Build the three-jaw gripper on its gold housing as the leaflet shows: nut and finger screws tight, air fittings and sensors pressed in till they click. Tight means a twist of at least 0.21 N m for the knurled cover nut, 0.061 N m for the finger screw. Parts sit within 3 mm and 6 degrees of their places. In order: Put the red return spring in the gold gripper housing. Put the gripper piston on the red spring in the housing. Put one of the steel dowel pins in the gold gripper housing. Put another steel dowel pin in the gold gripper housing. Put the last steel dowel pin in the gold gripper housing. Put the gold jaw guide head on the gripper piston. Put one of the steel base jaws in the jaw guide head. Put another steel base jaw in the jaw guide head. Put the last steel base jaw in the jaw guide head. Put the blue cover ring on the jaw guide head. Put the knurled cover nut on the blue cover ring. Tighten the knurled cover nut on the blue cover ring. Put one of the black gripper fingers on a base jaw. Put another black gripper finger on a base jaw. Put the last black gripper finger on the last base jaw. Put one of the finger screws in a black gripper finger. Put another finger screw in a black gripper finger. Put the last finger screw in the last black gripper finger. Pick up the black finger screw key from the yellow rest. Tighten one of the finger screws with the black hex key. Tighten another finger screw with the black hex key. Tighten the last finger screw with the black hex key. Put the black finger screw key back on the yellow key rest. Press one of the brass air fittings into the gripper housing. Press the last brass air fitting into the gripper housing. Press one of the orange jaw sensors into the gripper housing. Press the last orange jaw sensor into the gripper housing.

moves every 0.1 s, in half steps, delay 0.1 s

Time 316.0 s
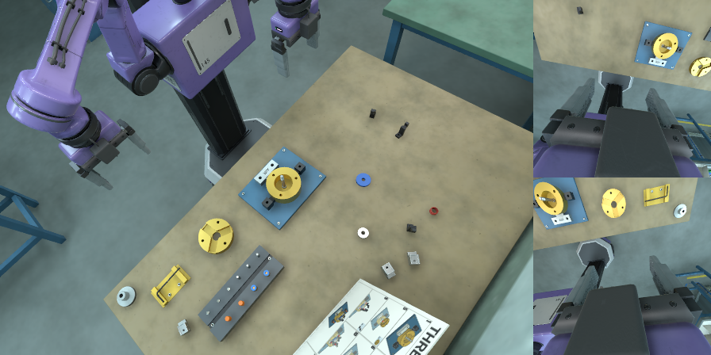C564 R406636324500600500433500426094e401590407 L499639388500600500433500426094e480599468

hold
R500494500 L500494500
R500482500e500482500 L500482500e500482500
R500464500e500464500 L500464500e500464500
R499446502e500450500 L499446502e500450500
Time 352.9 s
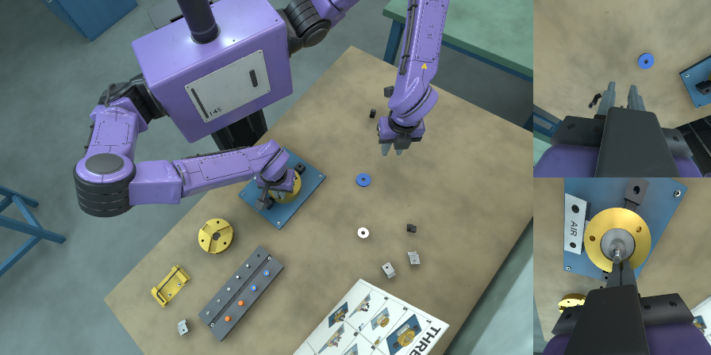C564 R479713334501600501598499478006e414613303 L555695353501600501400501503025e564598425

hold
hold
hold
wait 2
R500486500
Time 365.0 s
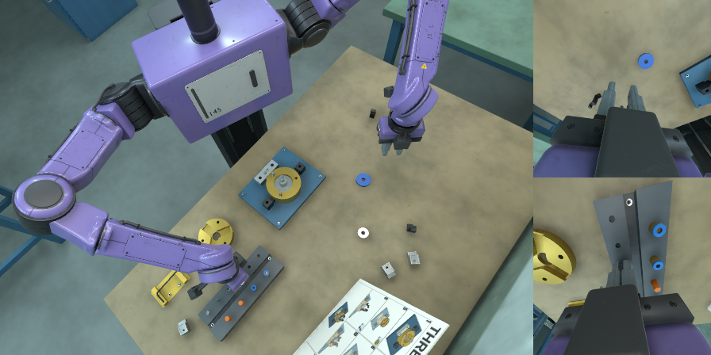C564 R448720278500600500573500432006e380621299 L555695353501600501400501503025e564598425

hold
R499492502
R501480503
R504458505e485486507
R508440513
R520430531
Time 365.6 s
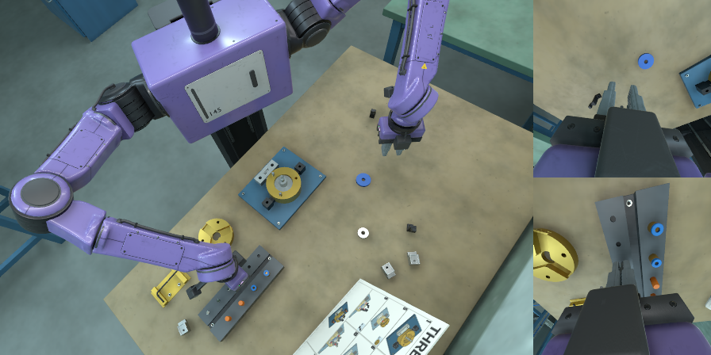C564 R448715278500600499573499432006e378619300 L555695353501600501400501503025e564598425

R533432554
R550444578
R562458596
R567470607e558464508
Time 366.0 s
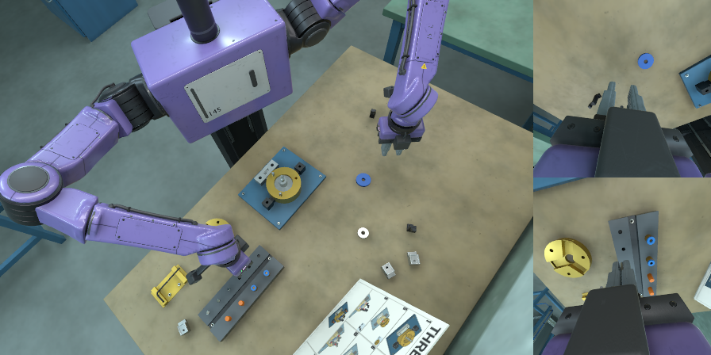C564 R455704288500600499573499432006e382610303 L555695353501600501400501503025e564598425

R569474611e565468508
R569476611
R569476611
R569476611
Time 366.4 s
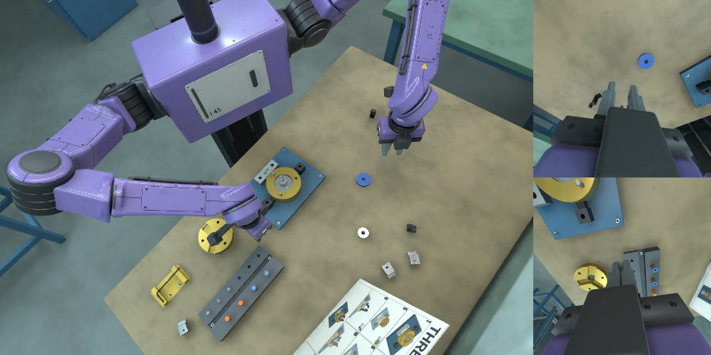C564 R466700306500600499573499432006e392606304 L555695353501600501400501503025e564598425

R570474609e581472524
R570474609
R569478608
R567488604
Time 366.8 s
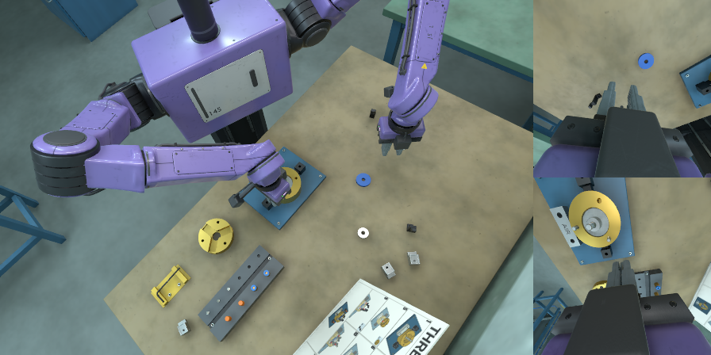C564 R478695325500600499573500432006e407600309 L556695353501600501400501503025e564598424

R561500595
R548524575e569510526
R534544553
R520558528
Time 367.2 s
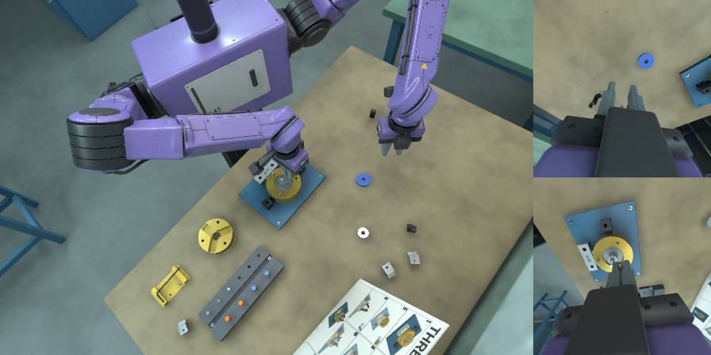C564 R490696344499600499573500432006e425599316 L556695353501600501400501503025e564598425

R509560511
R503548502501500498500
R500534500
hold
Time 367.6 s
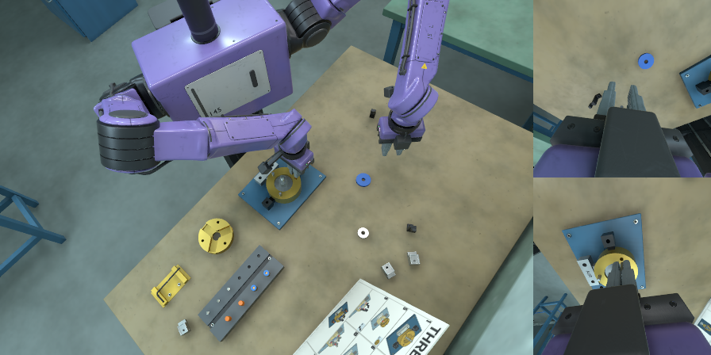C564 R491706346500600500573500432006e430603317 L555695353501600501400501503025e564598425

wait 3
R500500500
hold
hold
R499500502501500498500
R498502503
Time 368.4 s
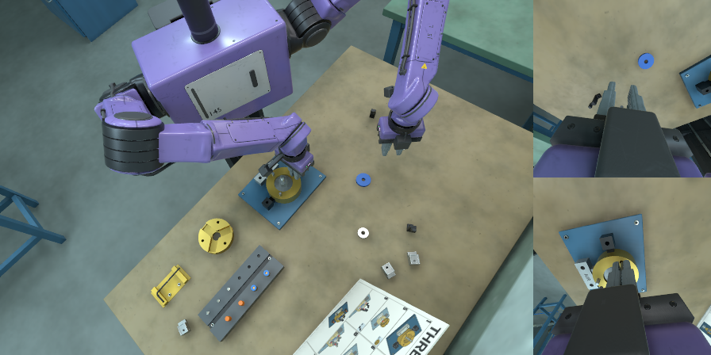C564 R491707346500600500573500432006e430603317 L555695353501600501400501503025e564598425

R496504502502500497500
R497504501
R500506500
R500508500
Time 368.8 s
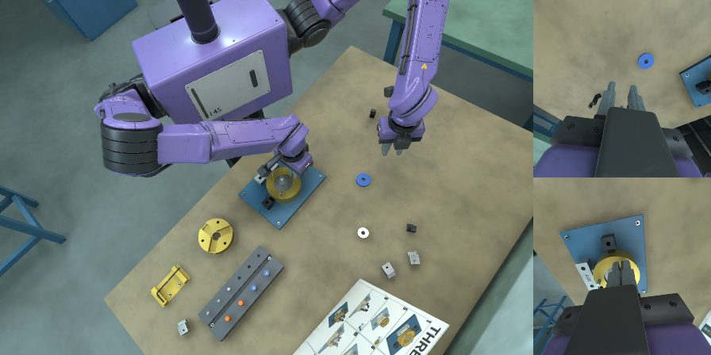C564 R491708347502600501573499432006e429603316 L555695353501600501400501503025e564598425

R500512500
R500512500
R500512500
R500512500
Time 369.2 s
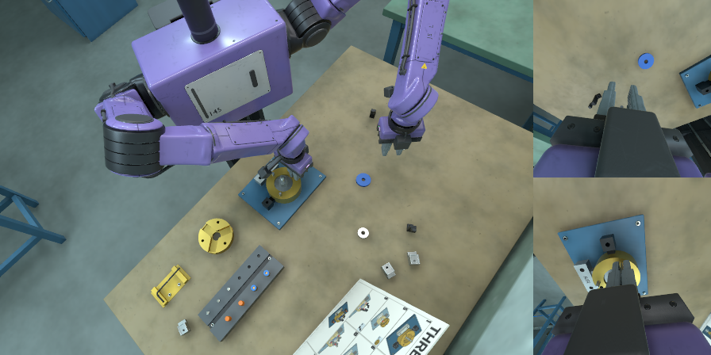C564 R491710347502600501573499432006e430604316 L555695353501600501400501503025e564598425

R500512500
R500512500
R500510500
hold
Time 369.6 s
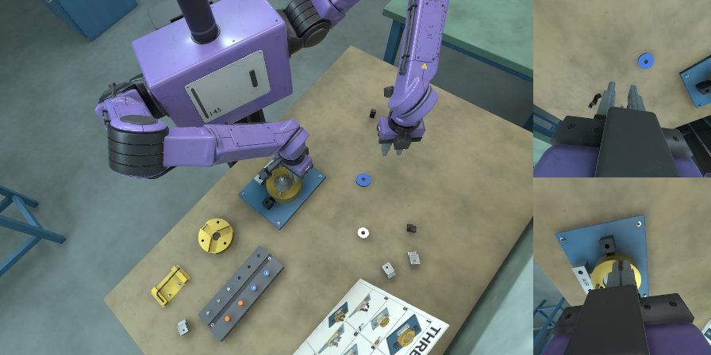C564 R491712347502600501573499432006e431605316 L555695353501600501400501503025e564598425

hold
hold
R500500500500500500520
hold
hold
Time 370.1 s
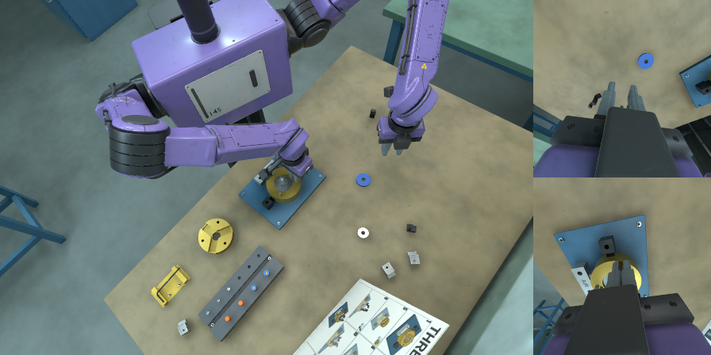C564 R491712347502600501573499432025e432605316 L555695353501600501400501503025e564598425

hold
R499500502
hold
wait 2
R500484500500500500522e492496497
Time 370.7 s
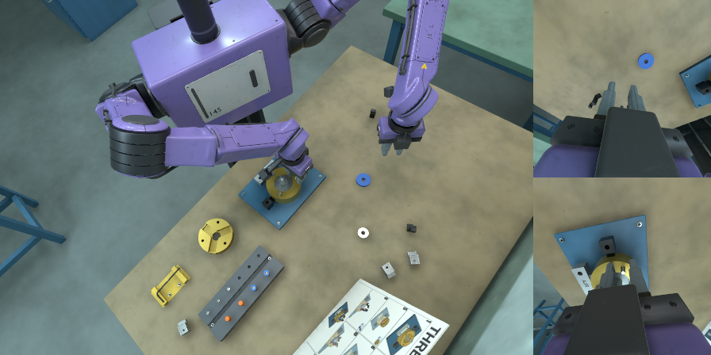C564 R491713347502600501573499432026e432605316 L555695353501600501400501503025e564598425

R500464500e483488496
R499436497e471472500
R495418494500502500500e458462500
R470424477500508500500e437462493
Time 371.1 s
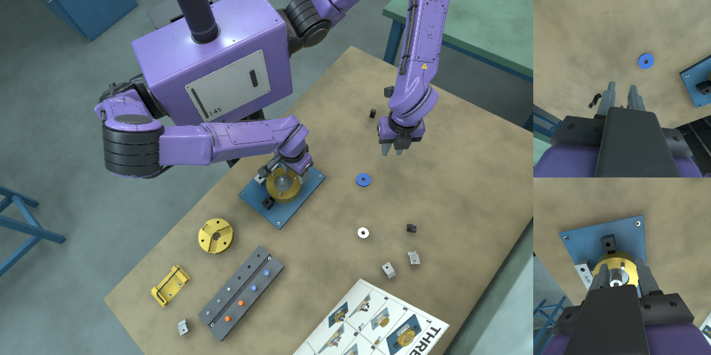C564 R491707347502600501573499432048e429603316 L556695353501600501400501503025e564598425

R441448455499514502500e419468483
R419482434499520502500e408480475
R407506424501522503500
R401520422501524503500
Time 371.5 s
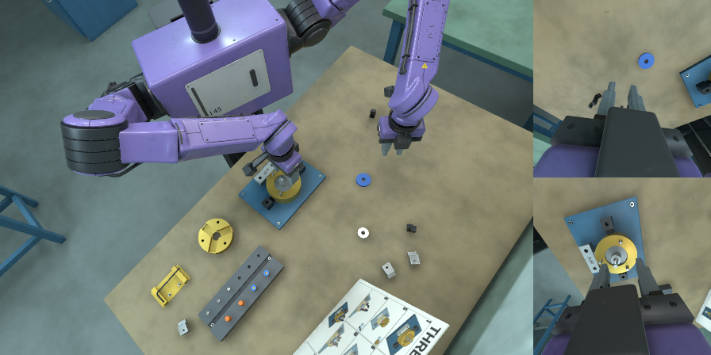C564 R481697338502600500567499426048e412597312 L556695353500600501400500503025e564598425

R401524422501524503500
R401526422499524502500e400508482
R401526422499524502500
R401526422501524503500
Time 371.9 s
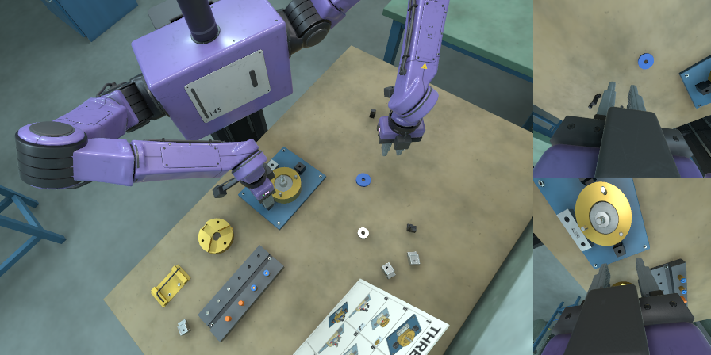C564 R464701324502600500555499417048e394598309 L556695353500600501400500503025e564598425

R401526422501524503500
R403528423501524503500e402526501
R407532426499522502500e408532502
R424548441499518502500e437536496
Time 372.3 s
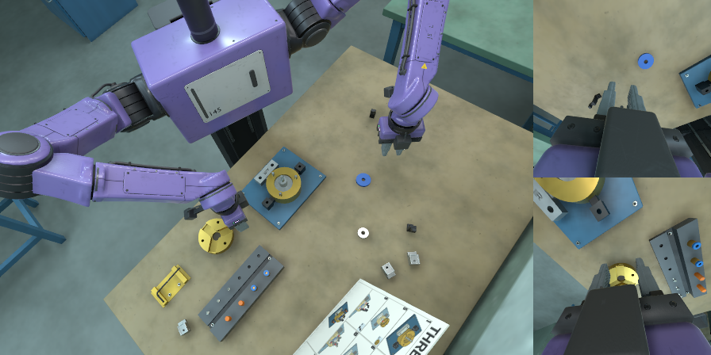C564 R449705312501600501544500410048e380600309 L555695353500600501400500503025e564598425

R445562460499512502500e475534487
R470564480e503528482
R490550490e514520483
R498530496e512512489
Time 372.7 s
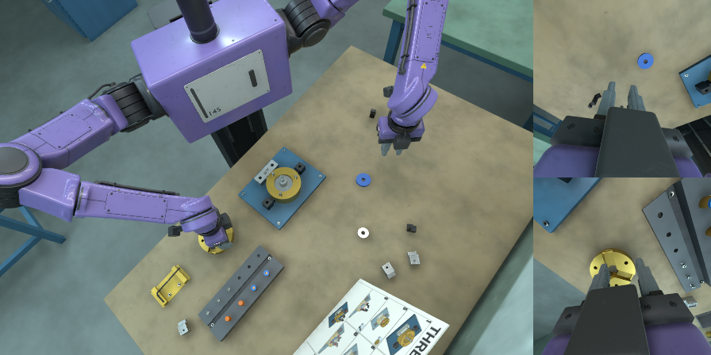C564 R438714304501600501536500407048e372607307 L555695353501600501400501503025e564598425

Re506506495
hold
R499500502
hold
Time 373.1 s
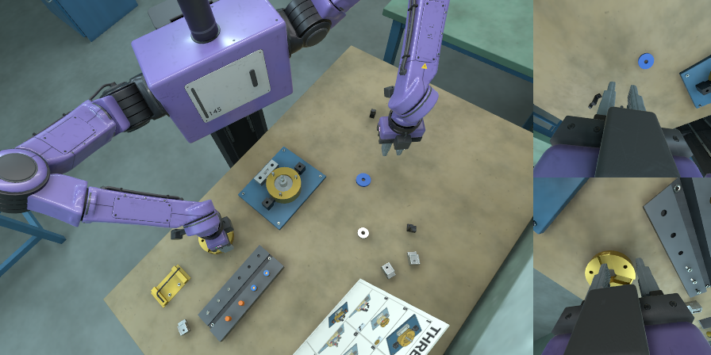C564 R438718303500600500536500407048e374608306 L555695353501600501400501503025e564598425

hold
hold
R500512500
R500522500499500502500
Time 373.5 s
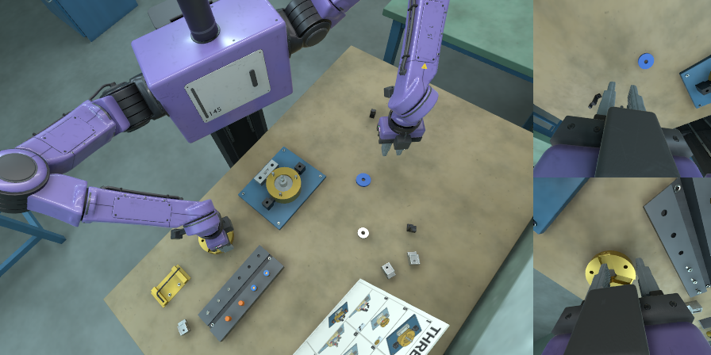C564 R438718303500600500536500407048e374608306 L555695353501600501400501503025e564598425

R500530500
R501528498
R500520500
hold
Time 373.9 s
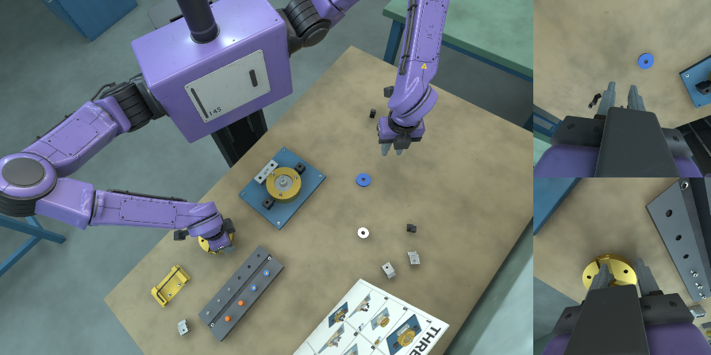C564 R438723303500600500536500407048e378610304 L555695353501600501400501503025e564598425

hold
hold
hold
hold
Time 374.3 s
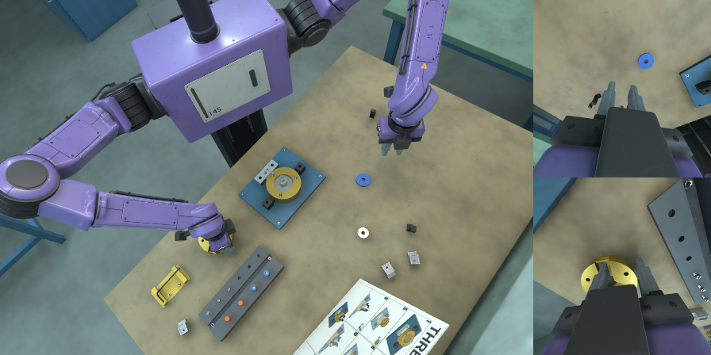C564 R438724303500600500536500407048e378610304 L555695353501600501400501503025e564598425

hold
R500500500500500500481
hold
hold
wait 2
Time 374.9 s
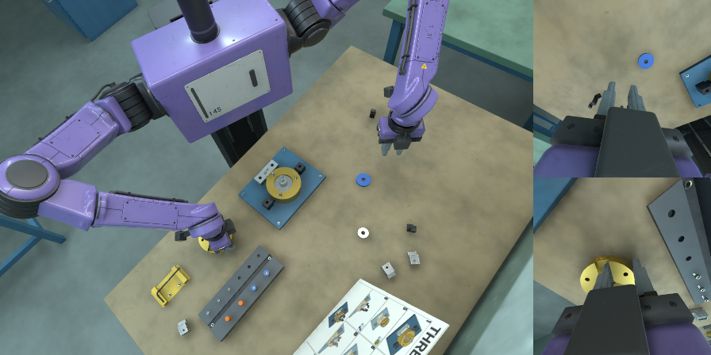C564 R438724303500600500536500407038e378610304 L555695353501600501400501503025e564598425

hold
R500492500
R502482501500502500500
R507464505500506500500
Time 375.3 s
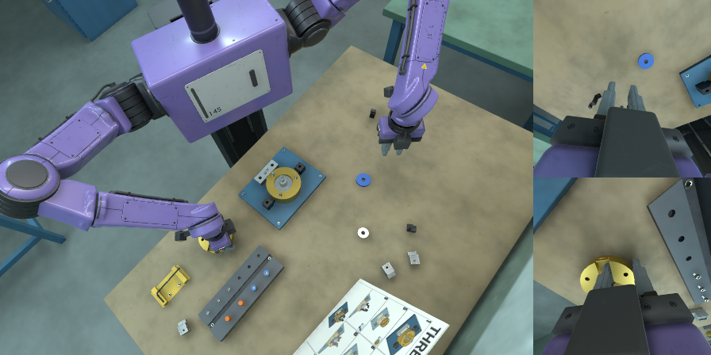C564 R438723303500600500536500407038e377610304 L555695353501600501400501503025e564598425

R516448511500512500500e494474515
R533432523500524500500
R549428534502536501500
R569430545502548501490
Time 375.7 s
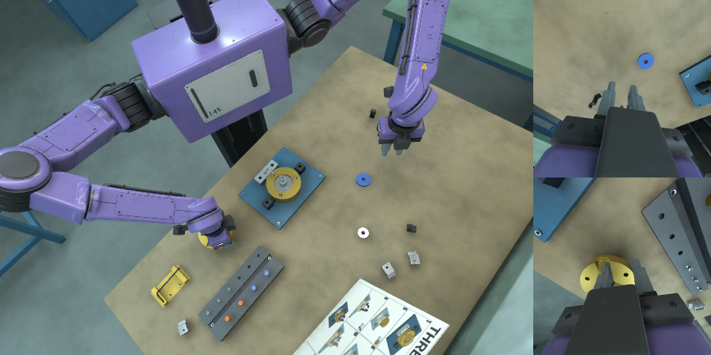C564 R440715305500600500529500404037e377606306 L555695353501600501400501503025e564598425

R580434553502556501500
R588438559500560500500e583446531
R590438560500562500500
R589440561500562500500
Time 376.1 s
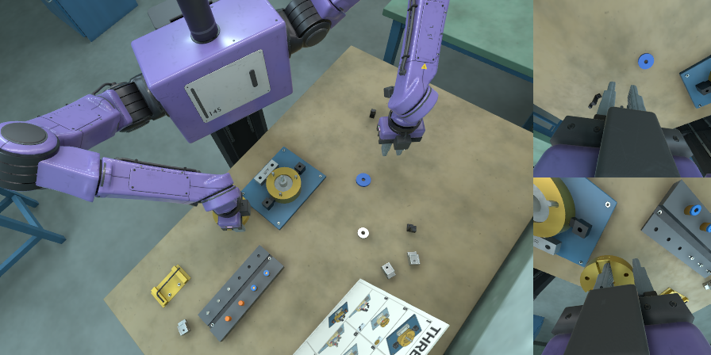C564 R456702315500600500492500400037e393593313 L556695353501600501400501503025e564598424

R587440560501564498500
R589446561503564499500
R587454557503562499500e574472551
R577478551501552498500e571486542
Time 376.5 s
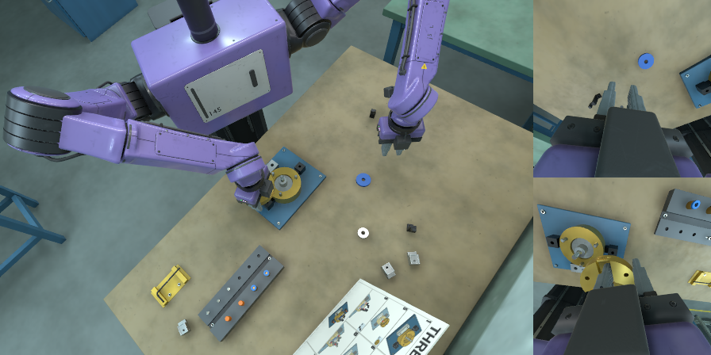C564 R469693324500600500459500409037e404586321 L555695353501600501400501503025e564598424

R559504541501540498500
R536536525501526498500
R518556512
R507564505
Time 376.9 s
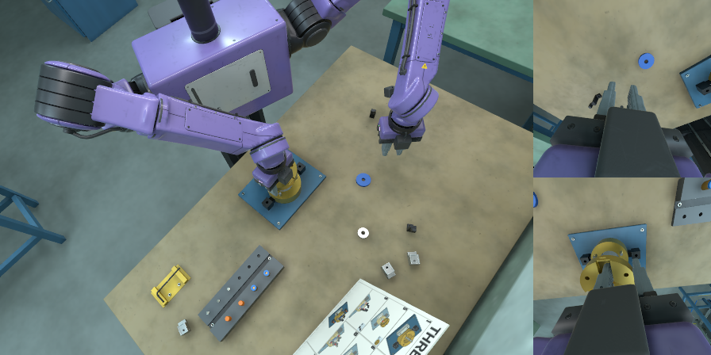C564 R480693332500600500436500423037e416584327 L556695353501600501400501503025e564598425

R502558501
R500542500
R500528500
hold
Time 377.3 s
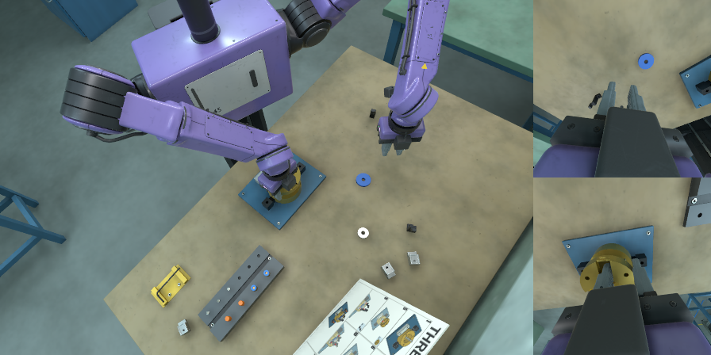C564 R481704332500600500434500425037e424588327 L556695353501600501400501503025e564598425

R500504500
hold
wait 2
R499498502502502501500
hold
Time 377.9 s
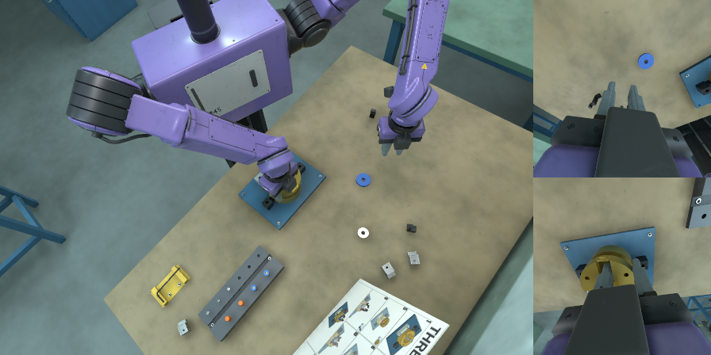C564 R481705332500600500434500425037e424589327 L555695353501600501400501503025e564598425

hold
hold
R499498502501498498500
R501500503501494498500
R501500503500492500500
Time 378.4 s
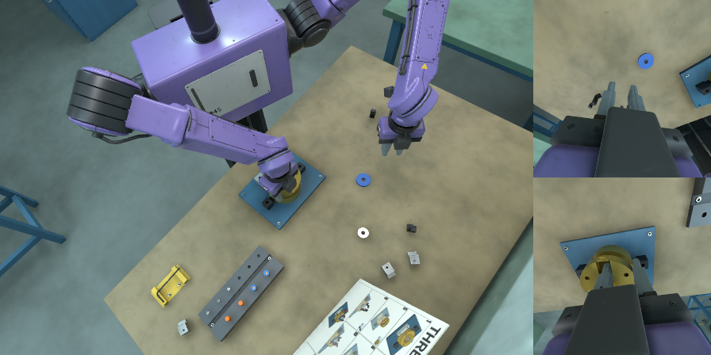C564 R481705332500600500434500425037e424589327 L555695353501600501400501503025e564598425

R501500503502492501500
R501500503502494501500
hold
R499504502500498500500
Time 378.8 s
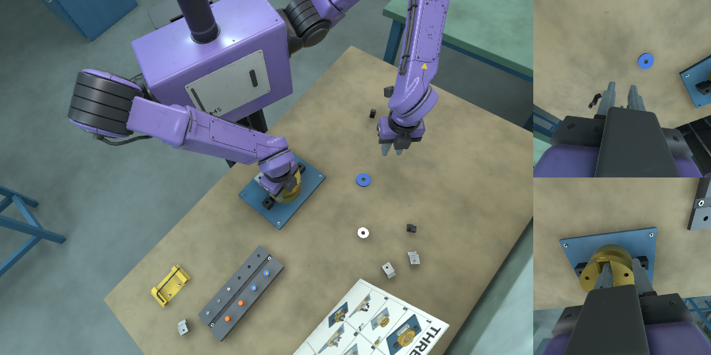C564 R481706333500600501438500422037e425589326 L556695353501600501400501503025e564598425

R499508502
R499510502
R500512500
R500516500
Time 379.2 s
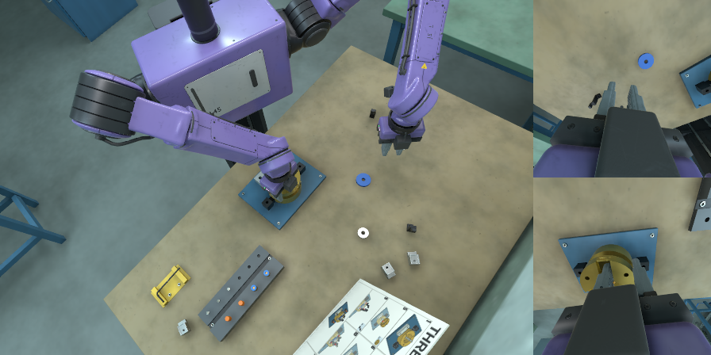C564 R481707333500600500438500421037e425590326 L555695353501600501400501503025e564598425

R500498500
hold
hold
R499496502
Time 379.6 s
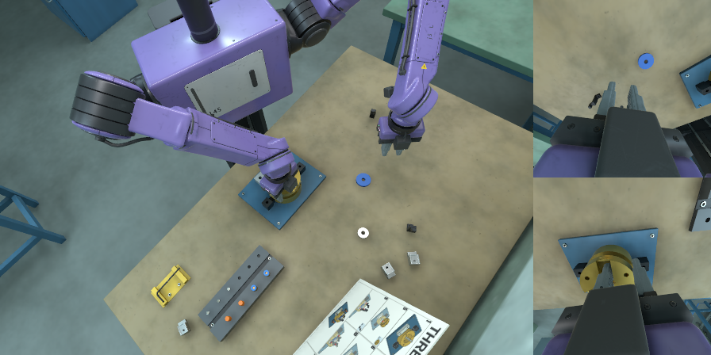C564 R481707333500600500438500422037e425590326 L555696353501600501400501503025e564598425

hold
hold
hold
R500500500
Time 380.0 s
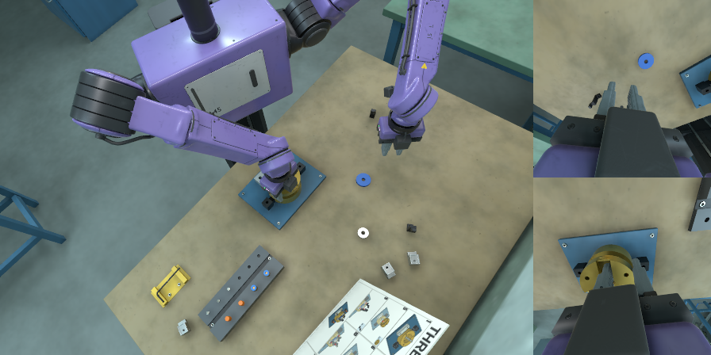C564 R481707333500600500438500421037e425589327 L555695353501600501400501503025e564598425

R499504502
R499506502
R499508502
R497512501
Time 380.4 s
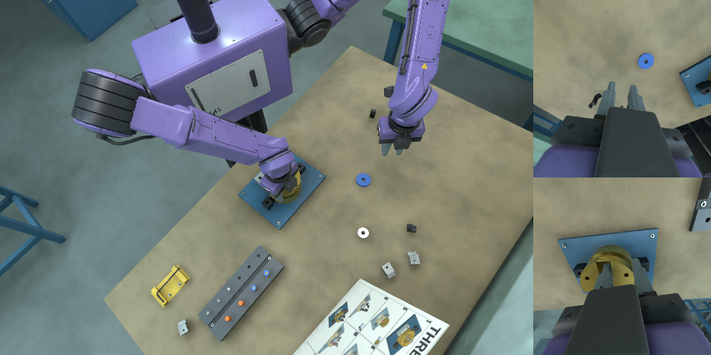C564 R481707333500600500438500421037e426590327 L555695353501600501400501503025e564598425

R497516501
R500498500
hold
hold
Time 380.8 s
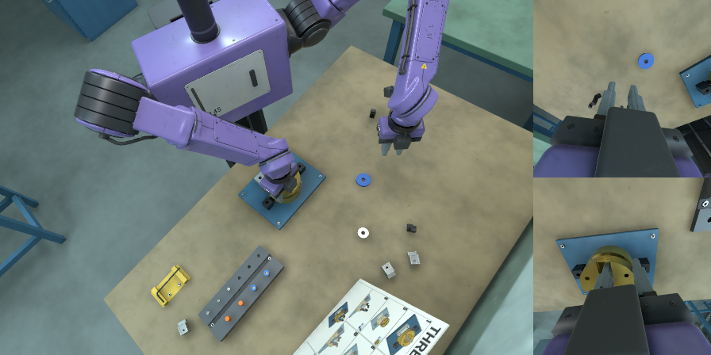C564 R481708333500600500438500421037e427590327 L556696353501600501400501503025e564598425

hold
hold
hold
hold
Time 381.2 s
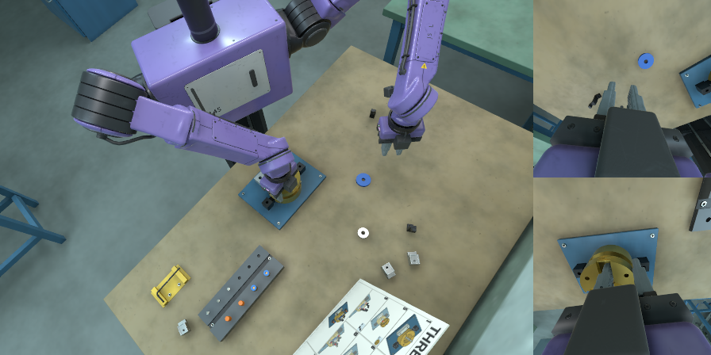C564 R481707333500600500438500421037e426590327 L555695353501600501400501503025e564598425

R500500500
R499504502
R499508502
R499510502
